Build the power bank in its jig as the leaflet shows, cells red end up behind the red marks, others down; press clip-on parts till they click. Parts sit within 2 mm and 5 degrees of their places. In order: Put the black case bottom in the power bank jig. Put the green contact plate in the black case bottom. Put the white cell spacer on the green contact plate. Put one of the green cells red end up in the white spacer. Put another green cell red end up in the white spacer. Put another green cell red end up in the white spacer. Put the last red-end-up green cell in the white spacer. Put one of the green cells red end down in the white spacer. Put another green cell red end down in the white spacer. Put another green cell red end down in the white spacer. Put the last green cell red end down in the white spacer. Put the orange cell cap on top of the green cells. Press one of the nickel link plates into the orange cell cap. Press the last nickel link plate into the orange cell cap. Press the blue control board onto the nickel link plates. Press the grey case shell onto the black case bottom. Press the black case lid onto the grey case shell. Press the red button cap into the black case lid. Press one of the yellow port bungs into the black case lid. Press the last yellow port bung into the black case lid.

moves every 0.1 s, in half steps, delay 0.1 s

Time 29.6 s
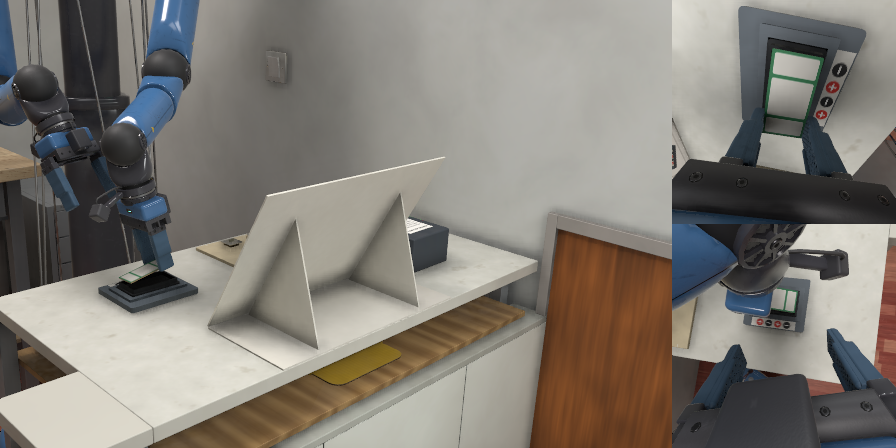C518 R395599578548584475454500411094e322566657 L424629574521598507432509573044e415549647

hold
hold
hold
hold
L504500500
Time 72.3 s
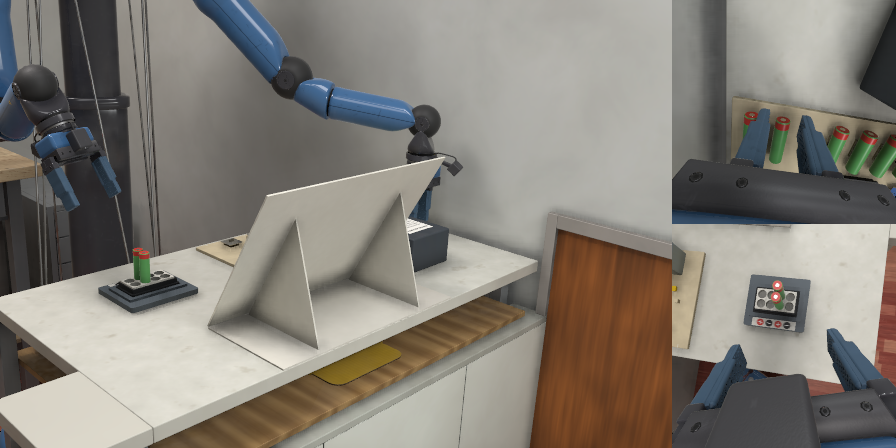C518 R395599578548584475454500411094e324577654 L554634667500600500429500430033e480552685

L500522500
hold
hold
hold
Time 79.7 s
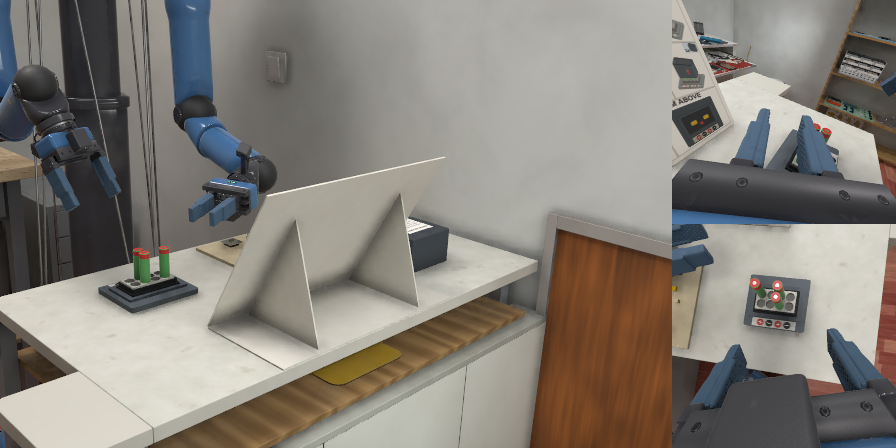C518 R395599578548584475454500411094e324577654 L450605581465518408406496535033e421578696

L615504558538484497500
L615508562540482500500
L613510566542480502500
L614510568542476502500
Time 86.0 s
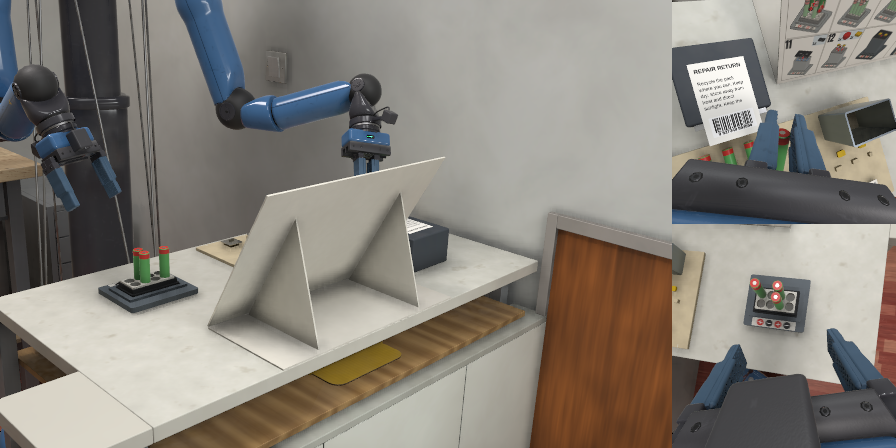C518 R395599578548584475454500411094e324577654 L516603625502580440405483474017e441575691

L394468426462528499500
L392474428462528499500
L390480432462526499500
L387484434464524499500
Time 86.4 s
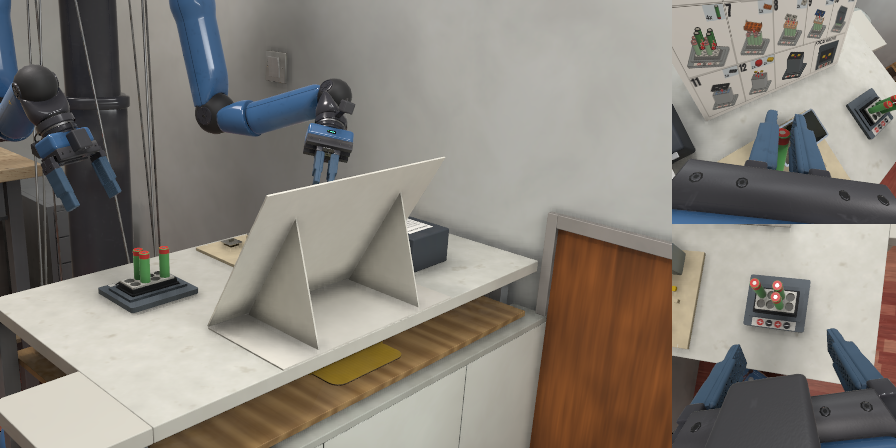C518 R395599578548584475454500411094e324577654 L489596607487558420402481503017e429578694

L387486434464524499500
L389488436462522499500
L387490438462520501500
L387490442464518501500
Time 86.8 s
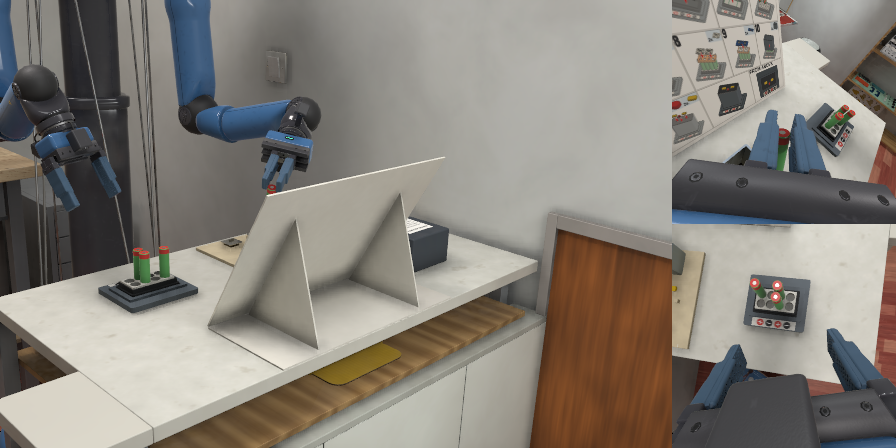C518 R395599578548584475454500411094e324577654 L467594595475538411403485521017e420579699

L387490444464516499500
L386490446464514499500
L386496452468510499500
L389502458472508500500
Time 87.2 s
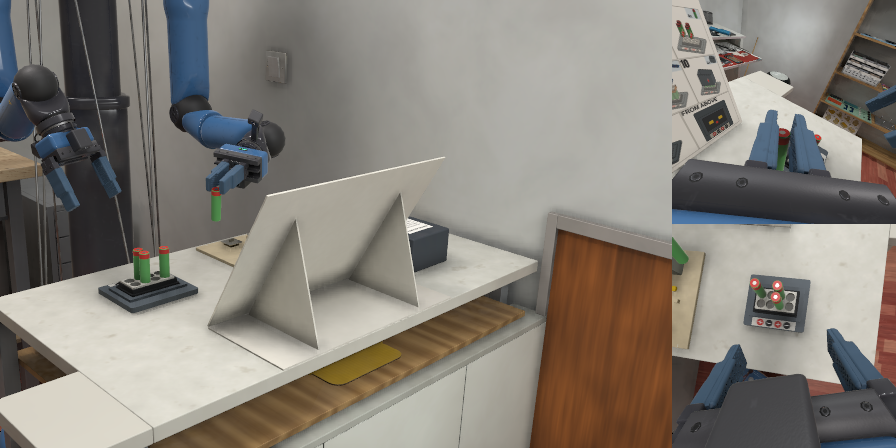C518 R395599578548584475454500411094e324577654 L442592582464514408407494535017e417579702

L404514469478506500500
L428524480486502499500
L455528488492500499500
L480526496
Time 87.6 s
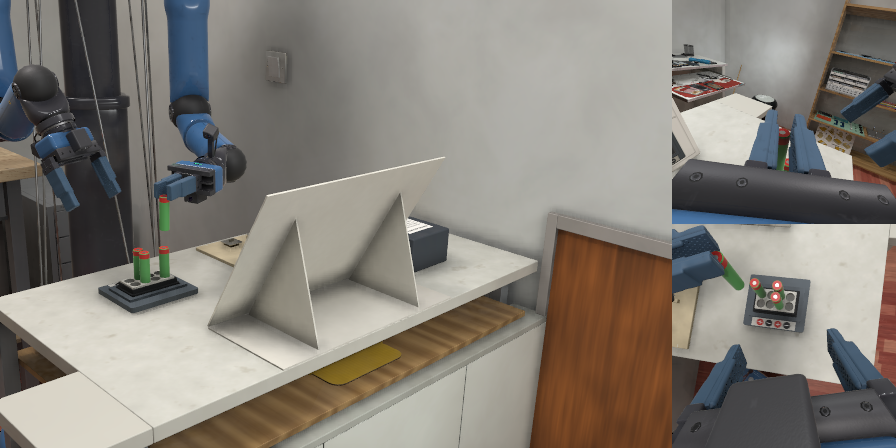C518 R395599578548584475454500411094e324577654 L423595576461501408408500539017e417579703

L494518499
L498510500
L500504500
hold
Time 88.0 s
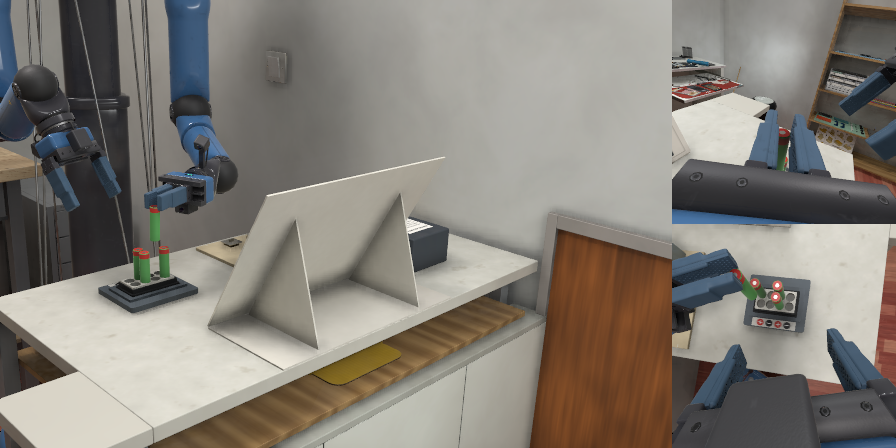C518 R395599578548584475454500411094e324577654 L422598576461500408408500539017e417579702

hold
L502502500
L504508500
L502528500
L500548498
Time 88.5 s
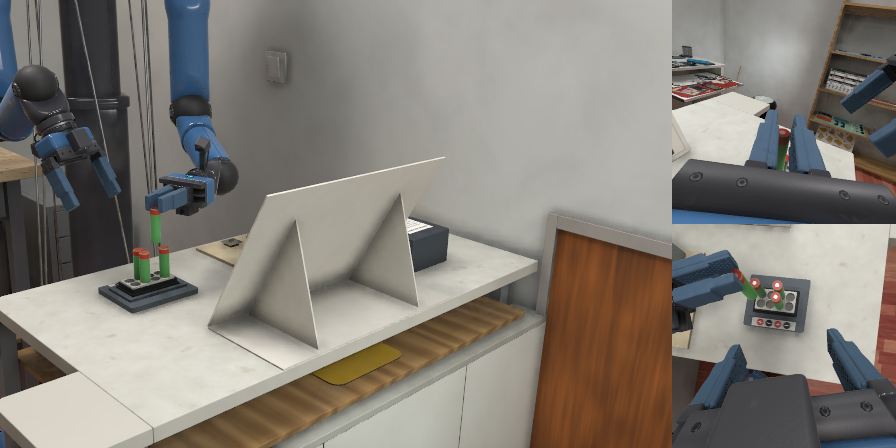C518 R395599578548584475454500411094e324577654 L422600576461500408408500539017e417579702

L500558498
L500556500
L500538502
L500518500
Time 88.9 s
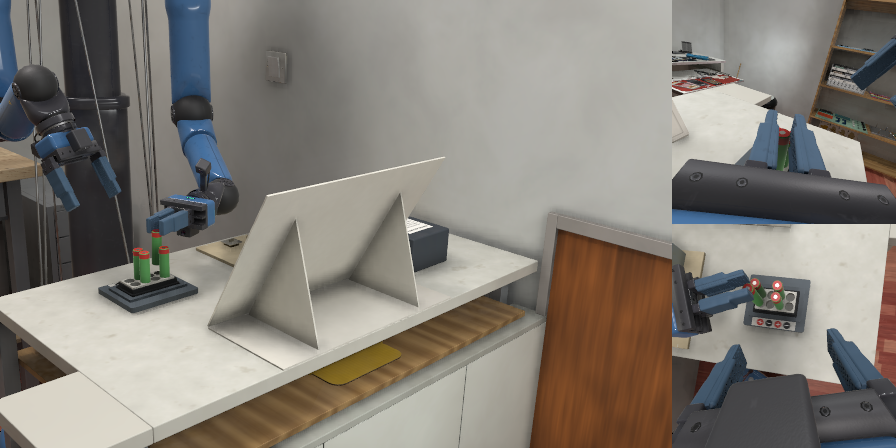C518 R395599578548584475454500411094e324577654 L422612576461500408408500539017e419579697

L500510500
L500508502
L500506502
hold
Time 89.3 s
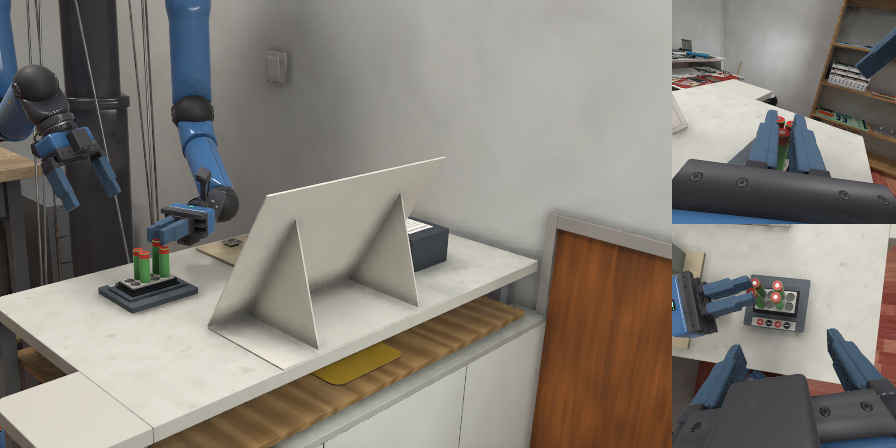C518 R395599578548584475454500411094e324577654 L422614576461500408408500539017e419579696

hold
L500496500
L498492500
L498490500
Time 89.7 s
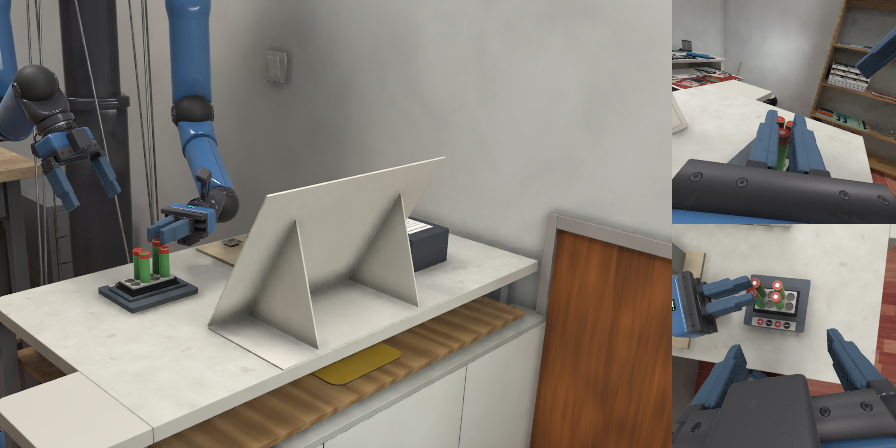C518 R395599578548584475454500411094e324577654 L422614576462500408408500538017e419579697

L498492502
hold
L498498500
hold
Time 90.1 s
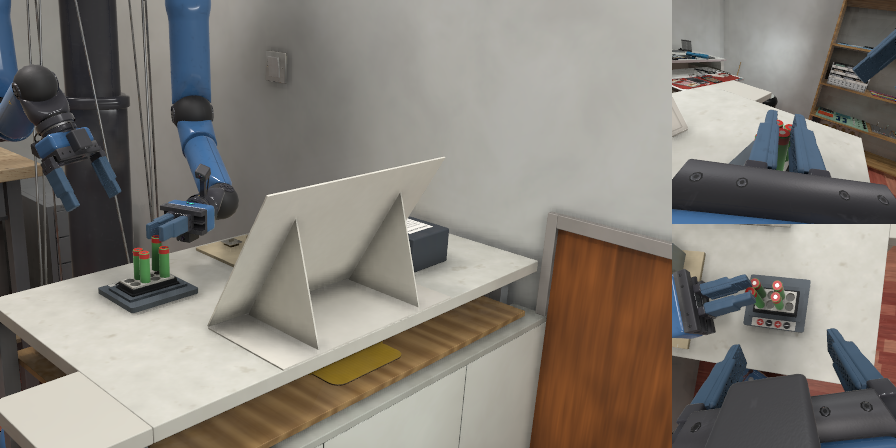C518 R395599578548584475454500411094e324577654 L422613576461500408408500539017e419579698

hold
L502502500
L504506500498500500500
L502508500
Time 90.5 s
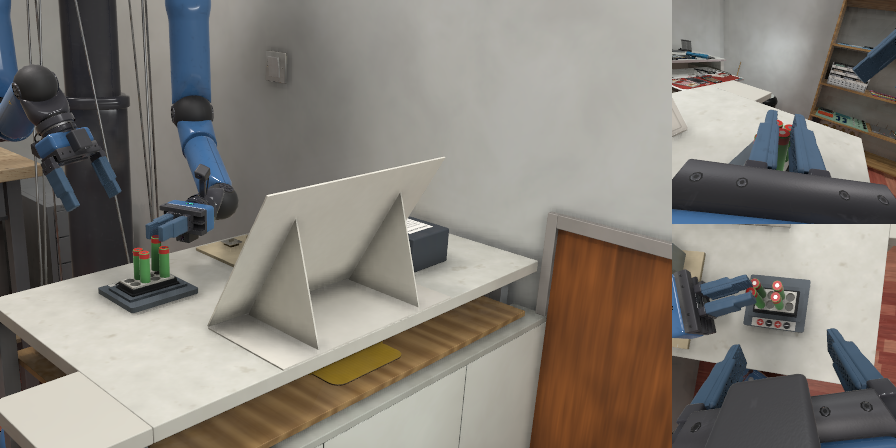C518 R395599578548584475454500411094e324577654 L422613576461500408408500539017e419579697

L500510500
hold
hold
L500496500
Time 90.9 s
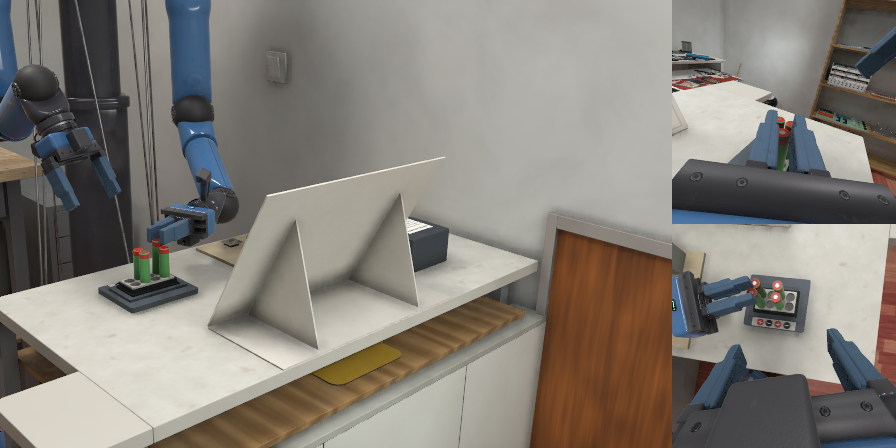C518 R395599578548584475454500411094e324577654 L422614576461499408408501539017e419579696

L500490500
L498490500
L496494500
hold
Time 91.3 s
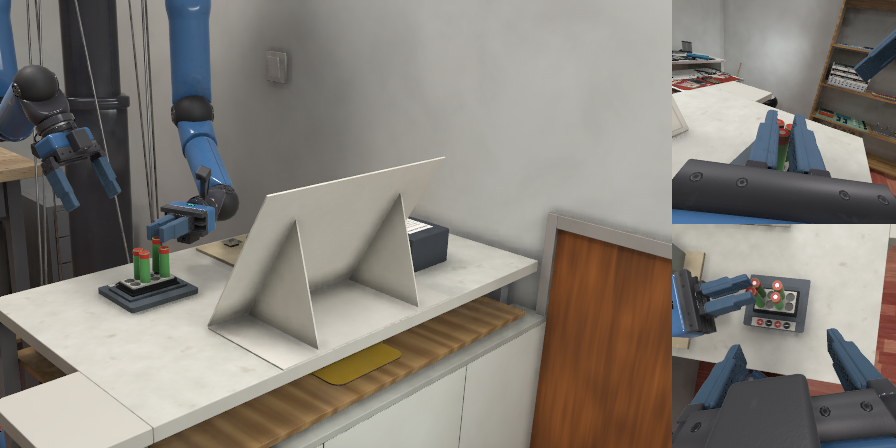C518 R395599578548584475454500411094e324577654 L422613576461500408408500539017e419579697

hold
hold
L504502500
L506506501502500500500
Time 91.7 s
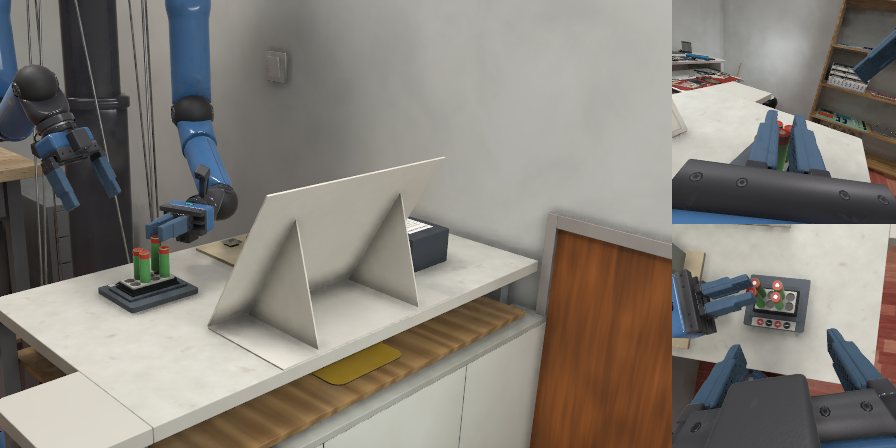C518 R395599578548584475454500411094e324577654 L422613576461500408408501539017e419579697

L504508500
L500508500
hold
L500502500
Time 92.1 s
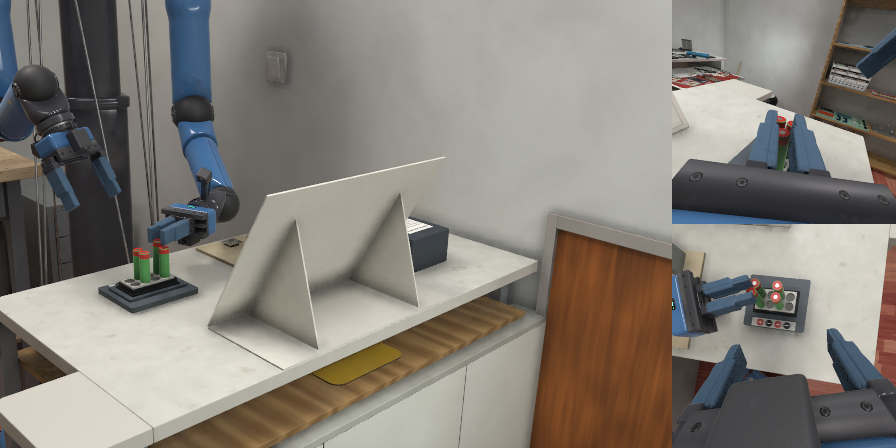C518 R395599578548584475454500411094e324577654 L423614576462500408408500538017e419579696

hold
hold
L500502500500500498516
hold
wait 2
